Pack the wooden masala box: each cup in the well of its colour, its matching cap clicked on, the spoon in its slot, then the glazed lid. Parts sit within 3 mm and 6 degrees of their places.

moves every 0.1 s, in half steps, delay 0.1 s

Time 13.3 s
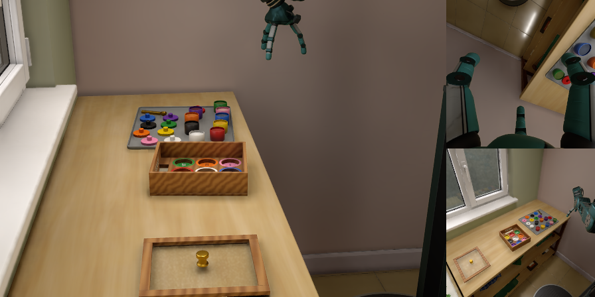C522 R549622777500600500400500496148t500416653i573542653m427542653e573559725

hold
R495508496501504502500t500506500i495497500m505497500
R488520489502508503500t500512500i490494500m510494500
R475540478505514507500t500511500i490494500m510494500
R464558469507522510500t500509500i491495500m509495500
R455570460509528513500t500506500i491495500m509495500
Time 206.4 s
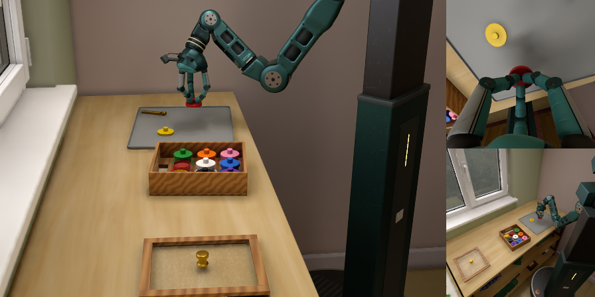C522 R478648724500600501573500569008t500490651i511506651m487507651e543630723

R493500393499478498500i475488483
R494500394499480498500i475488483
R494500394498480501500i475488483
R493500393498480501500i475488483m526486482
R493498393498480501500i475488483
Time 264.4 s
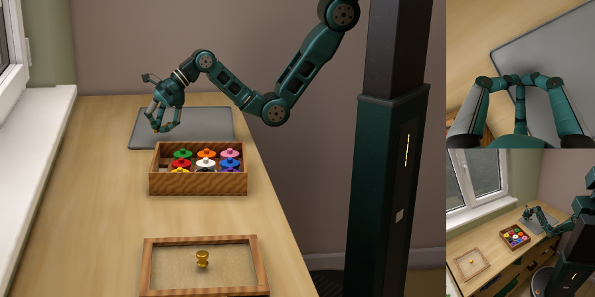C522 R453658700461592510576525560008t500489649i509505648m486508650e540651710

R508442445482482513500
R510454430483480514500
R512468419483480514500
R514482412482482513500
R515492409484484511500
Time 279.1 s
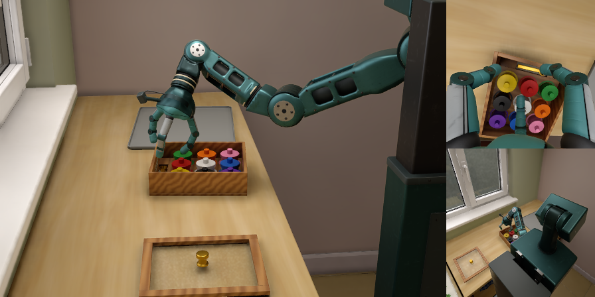C522 R466648622473596502524505597078t500453652i540523653m459524653e542620615

B456500500
B464500500
B471500500
B477500500
B484500499
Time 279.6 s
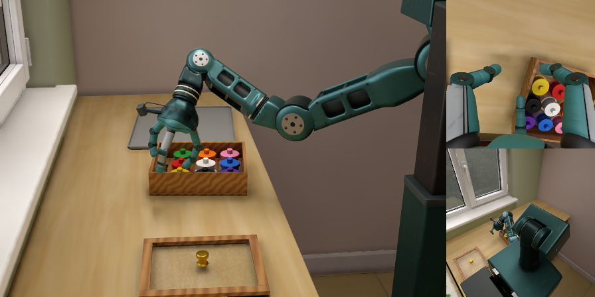C522 R468648602473596502524505597078t500453652i540523653m459524653e544620597

B492500500
hold
hold
hold
hold
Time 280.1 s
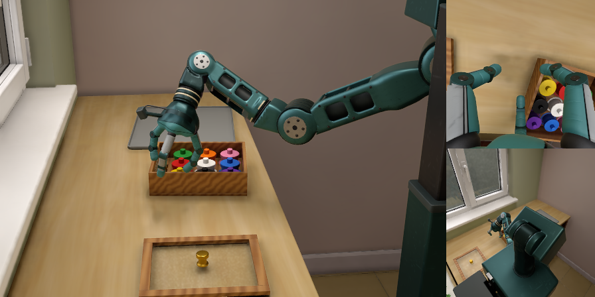C522 R468649600473596502524505597078t500453652i540523653m459524653e545620595

hold
R505492487499502498500t500503500i497498500m503498500
R508486473499506498500t500509500i492495500m508496500
R515488448498510494500t500512500i490494500m510494500
R522492424499514491500t500512500i489494500m510494500
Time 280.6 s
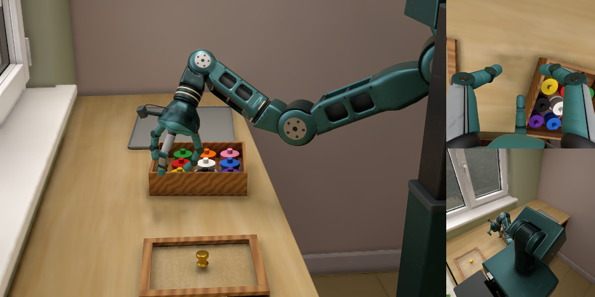C522 R469647596474597502527505596067t500459653i536521653m463521653e545622592

R527494406498516490500t500512500i489494500m511494500
R528494400498518490500t500502499i498499499m502499499
R528496400496520491500t500505499i493496498m507496498
R528500400495520489500t500503500i497498500m504498500
R530500399496518488500m503498501
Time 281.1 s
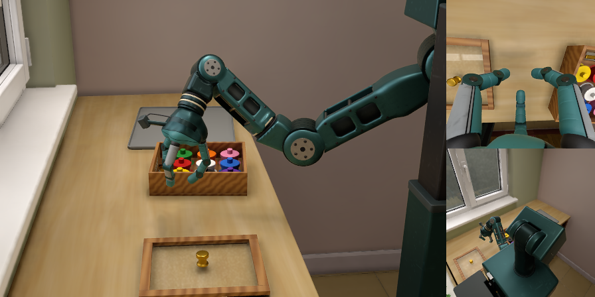C522 R477645571483599503543505590042t500471652i525514652m474515651e546629577

R530500399498518490500t500499501i501501501m500500501
R530504399498518490500t500504499i495497498m505497498
R528508400495520489500t500501500i499500500m502499500
R529514402495520489500t500504499i495497499m504497499
R527524406496518491500t500499501i502501501m499501501
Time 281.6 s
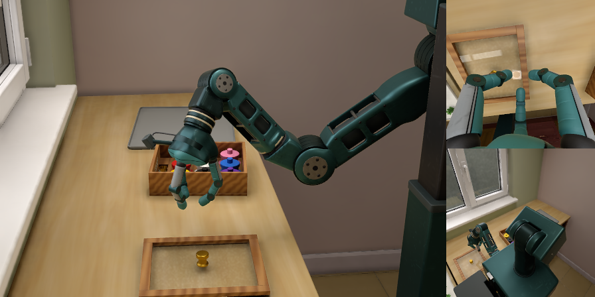C522 R485647544494600502558502581034t500474652i522512652m478513652e549633561

R524542420497514492500
R518552439498512494500
R510550466
R504540488499502498500
R502524499
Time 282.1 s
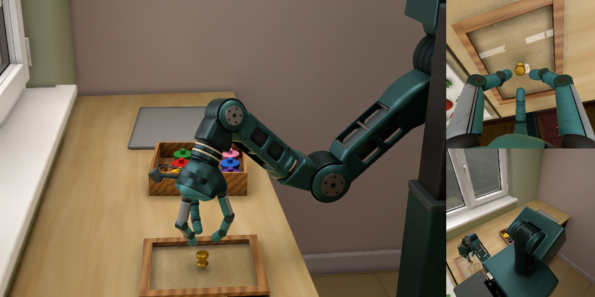C522 R490658528500600501566500575036t500474653i523513652m477513652e555638554

hold
hold
hold
R498512501
R498524501
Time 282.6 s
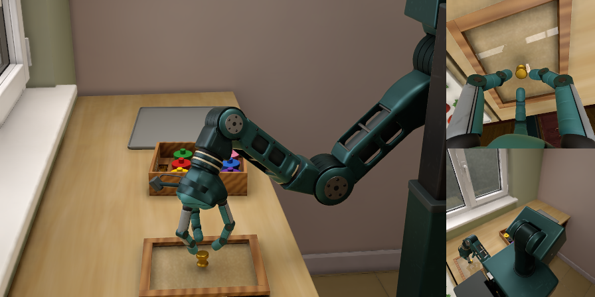C522 R490661528500600500566500575036t500474653i523513652m477513652e556638554

R498530501
R498526501
R500516500
hold
R500500500
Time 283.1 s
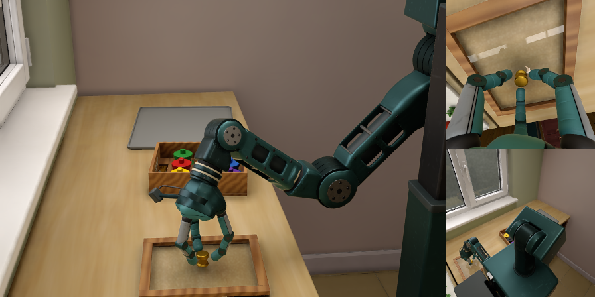C522 R490666528500600500566500575036t500474653i523513652m477513652e557640555

Rt500504500i498499500m502499500
Rt500506500i496498500m504498500
Rt500506500
Rt500506500i496498500m504498500
Rt500506500i496498500m504498500
Rt500506500i496498500m504498500
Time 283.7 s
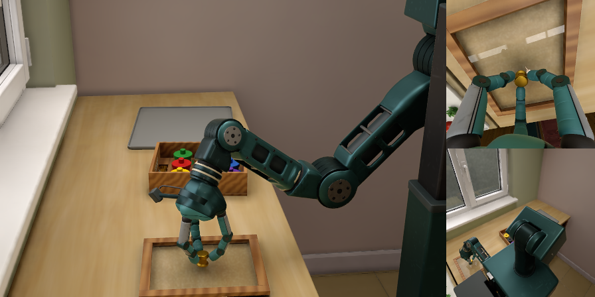C522 R490666528500600500566500575024t500481653i519511652m482511652e557640555

Rt500501499i496497500m502499500
Rt500507496i493496496m507496496
Rt500517491i481489488m520489488
Rt500526485i471483479m530483479
Rt500526484i470482477m531482477
Rt500525485
Rm531482477
hold
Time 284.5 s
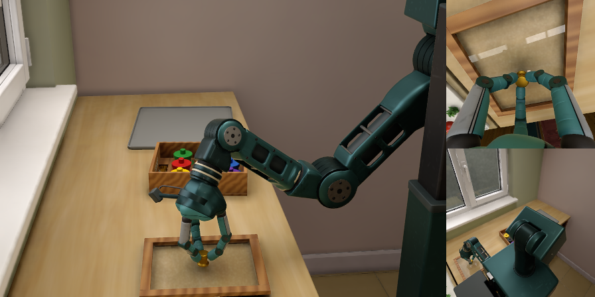C522 R490666528500600500566500575017t500486651i516509651m484509652e557640555

hold
R500484500
R501464502
R500444507t500518489
R496430512t500518488i472484479m528484478
R494424523
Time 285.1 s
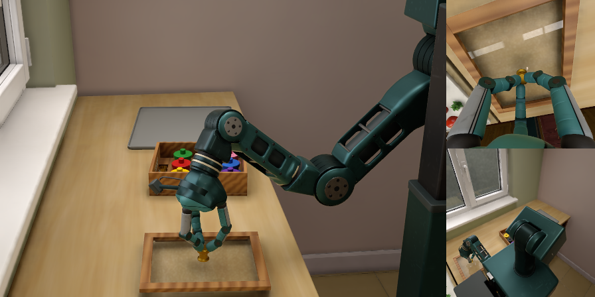C522 R490658529500600500566500575010t500492649i514508651m486508651e553636555

R492428537
R488438560500502500500
R484452582
R481470599500502500500
R479486607500502500500
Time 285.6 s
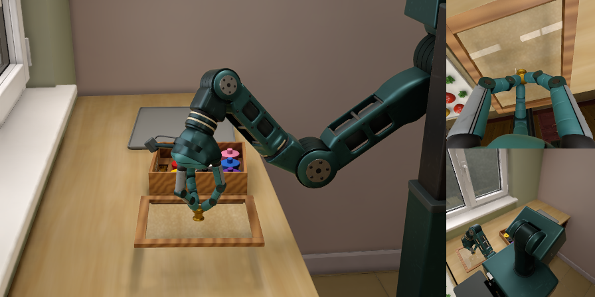C522 R486642544500600500567500574010t500492649i514508651m486508651e546629564

R481494609
R485498608500502500500
R489498610
R490498612501502502500
R492498611501502502500
